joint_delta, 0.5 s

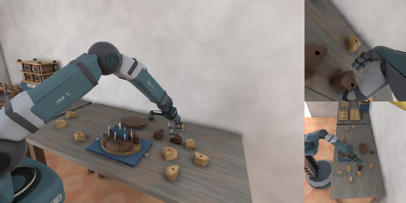R joints 25 49 82 10 -15, 685 -282 55, -4 -16 -99, 98 -22 0, 61, tips 15 8 124, 24 84 125, 6 86 126. Torso joints 596. Base. Camera -89 -432 514, 88 34 -34, 37 -93 3

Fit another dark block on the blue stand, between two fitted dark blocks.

R501519498483499484t500508500i500491500m500491500 B500500500
